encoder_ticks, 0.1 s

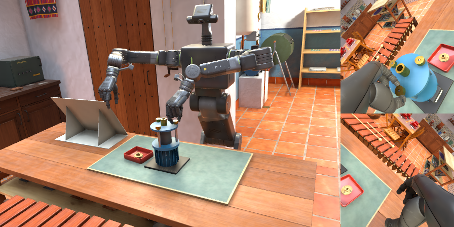R joints 106 62 -101 99 79 -59 33, 533 -309 1115, 0 0 -100, 99 15 0, 40, tips 15 9 125, 15 84 126, 6 43 74, -10 40 66, -22 39 59. L joints 101 30 -103 96 71 -54 49, 537 47 1070, 0 0 -100, -90 44 0, 11, tips 16 -29 124, 15 -65 126, 6 -44 65, -9 -40 58, -21 -40 53. Torso joints 375. Base. Camera 1573 611 1519, -82 -47 -33, -47 88 -7
3251,2756,901,3178,2943,1372,2421,40,15,9,125,15,84,126,6,43,74,-10,40,66,-22,39,59,3197,2386,875,3141,2854,1428,2610,11,16,-29,124,15,-65,126,6,-44,65,-9,-40,58,-21,-40,53,375,0,0,2048

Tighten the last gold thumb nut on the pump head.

3250,2755,900,3178,2942,1373,2421,39,15,9,124,15,85,126,6,43,74,-10,40,65,-21,40,59,3184,2327,896,3147,2747,1236,2944,13,16,-26,124,15,-67,126,6,-44,66,-10,-40,58,-21,-40,53,376,0,0,2048
